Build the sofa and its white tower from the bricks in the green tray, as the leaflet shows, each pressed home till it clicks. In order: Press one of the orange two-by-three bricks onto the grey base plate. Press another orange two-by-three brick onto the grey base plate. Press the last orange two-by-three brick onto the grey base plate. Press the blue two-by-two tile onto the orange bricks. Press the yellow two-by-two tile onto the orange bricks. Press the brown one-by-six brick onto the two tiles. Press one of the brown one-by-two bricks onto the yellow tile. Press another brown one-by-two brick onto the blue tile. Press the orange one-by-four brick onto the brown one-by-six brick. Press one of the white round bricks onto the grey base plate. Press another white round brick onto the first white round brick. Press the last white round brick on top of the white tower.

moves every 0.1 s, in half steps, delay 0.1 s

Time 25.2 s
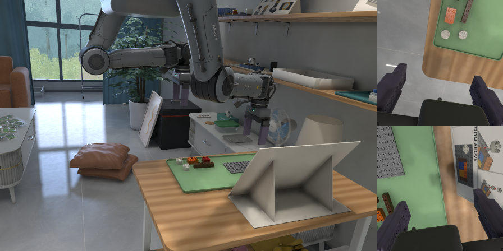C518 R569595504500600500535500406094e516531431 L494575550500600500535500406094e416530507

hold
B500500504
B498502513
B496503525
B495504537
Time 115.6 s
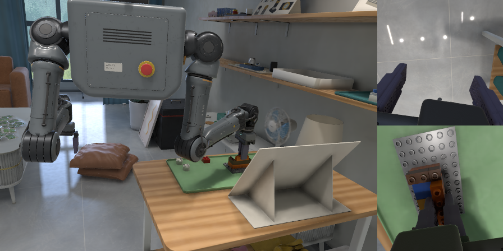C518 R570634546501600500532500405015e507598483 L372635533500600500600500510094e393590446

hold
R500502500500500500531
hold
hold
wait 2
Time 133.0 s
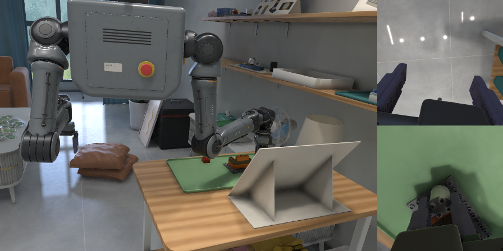C518 R590638550500600500491500400031e523598493 L372635533500600500600500510094e393591446

hold
hold
R499496502
R501480503
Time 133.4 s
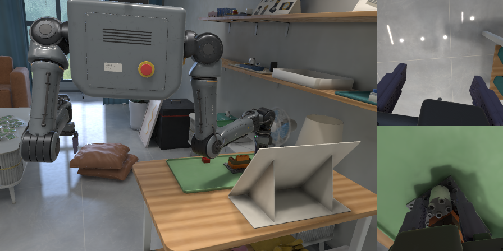C518 R590638550500600500491500400046e523598493 L372635533500600500600500510094e393591446

R510462507
R529454523
R547456542
R562466557
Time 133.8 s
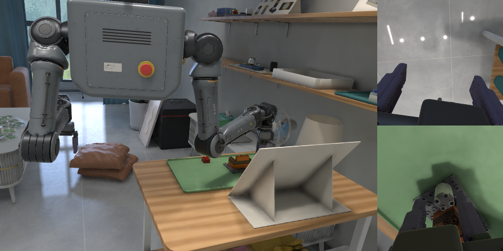C518 R593631553500600500491500400046e527597495 L372635532500600500600500510094e393591446

R571480563
R573490564
R573496564
R573498564
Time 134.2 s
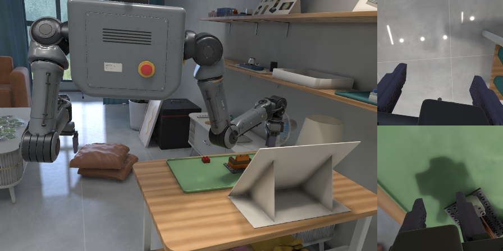C518 R608626566500600500491500400046e542592509 L372635533500600500600500510094e393591446

R574502567
R574506567
R569508562
R561508555
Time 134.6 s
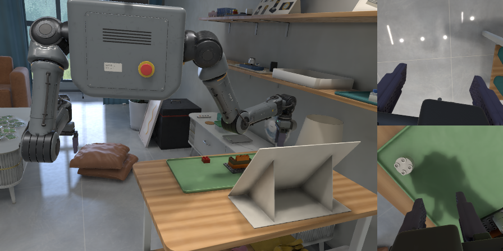C518 R626627583499600500491500400046e557577529 L372635533500600500600500510094e393591446

R550510546
R535512530
R520514520
R508510508
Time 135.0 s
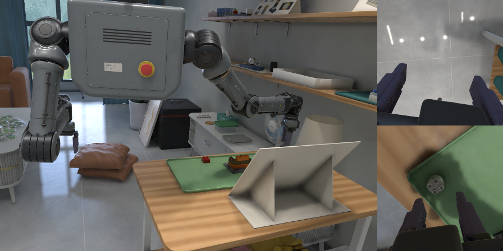C518 R636629591500600500491500400046e565566537 L372635533500600500600500510094e393591446

R501504503
hold
hold
hold
R500510500e503510499 L500510500e500510500
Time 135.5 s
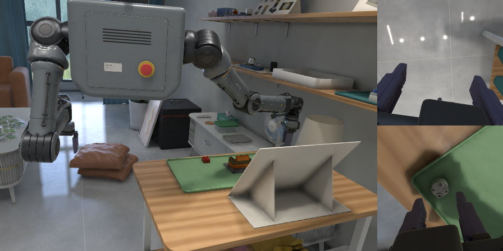C518 R636630592500600500491500400046e565565537 L372635533500600500600500510094e393591446

R500526500e503524499 L500526500e500526500
R501536498e502536501 L500534500e500536500
R500532500e500534500 L500532500e500536500
R500518500e500522500 L500520500e500522500
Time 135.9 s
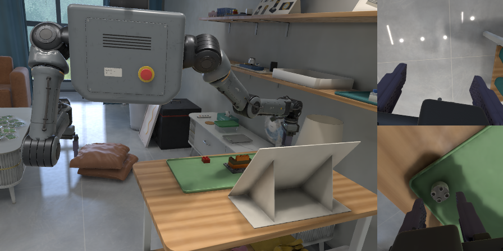C518 R636635592500600500491500400046e565570537 L372640533500600500600500510094e393595446

Re502508501
hold
hold
R497518501
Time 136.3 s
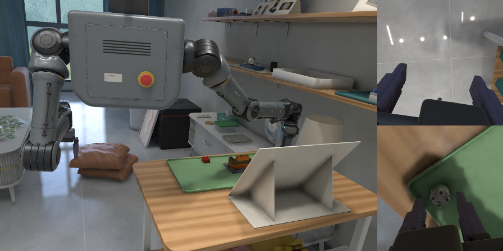C518 R636637592500600500491500400046e565573537 L372642533500600500600500510094e393598446

R497532503500498500500
R495532502
R497524501500498500500
R500514500
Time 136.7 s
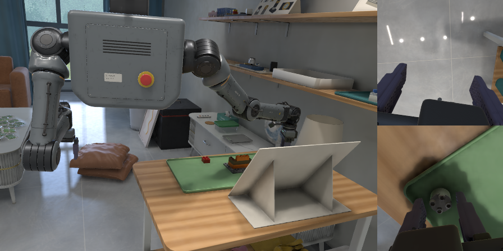C518 R636643592500600500492500400046e565572538 L372642533500600500600500510094e393598446

hold
hold
hold
R498502499500500500460
R500502500500500500460
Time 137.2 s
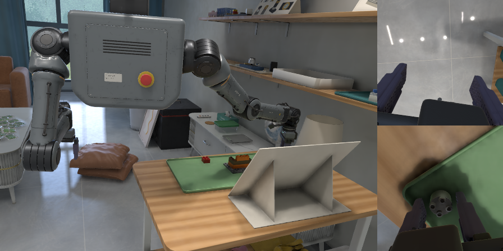C518 R636644592500600500492500400046e565572538 L372642533500600500600500510094e393598446

R500500500500500500460
hold
hold
R500502500500500500465
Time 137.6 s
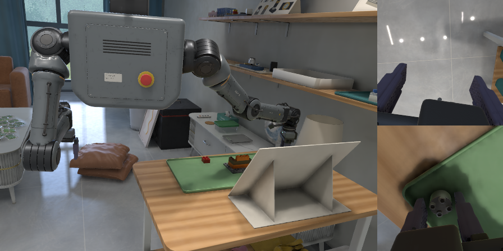C518 R636644592500600500492500400031e565572538 L372642533500600500600500510094e393598446

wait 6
R500500500
hold
hold
hold
hold
R498498499
R495482496
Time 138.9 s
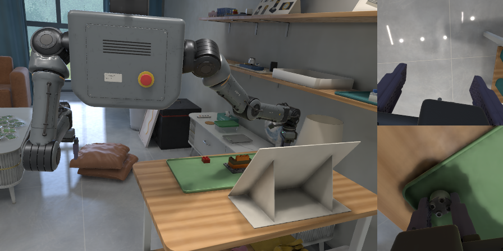C518 R636644592500600500492500400031e565572538 L372642533500600500600500510094e393598446

R489464491
R472456475
R452458455
R438466443
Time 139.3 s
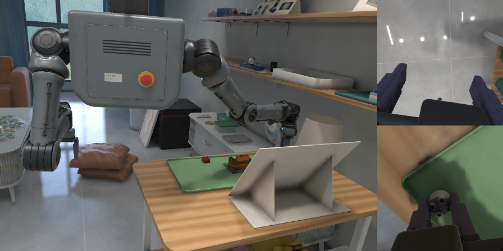C518 R633637590501600501492501400031e561579534 L372642533500600500600500510094e393598446

R431474438
R428478434499502502500
R428482434
R426486433501500498500
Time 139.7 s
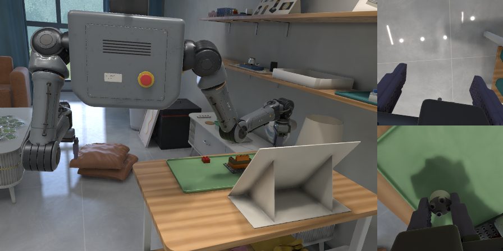C518 R616630574501600501491501400031e547596515 L372642533500600500600500510094e393598446

R426490433502500494500
R426494433501502492500
R429496437503502493500
R439500445501500498500
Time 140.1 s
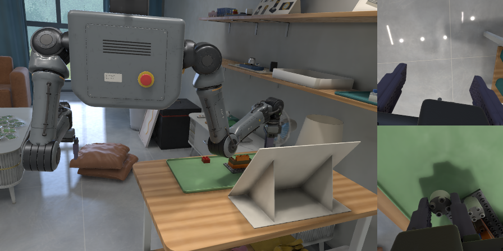C518 R602628561505600502491503400031e538602501 L372642533500600500600500510094e393598446

R450506454498500506500
R467512470495500511500
R482516486493500510500
R493510495495500507500
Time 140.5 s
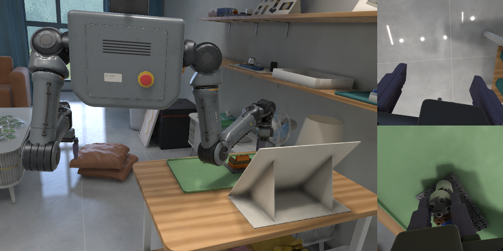C518 R591629551503600502491502400031e529605491 L372642532500600500600500510094e393598446

hold
hold
hold
R502504501
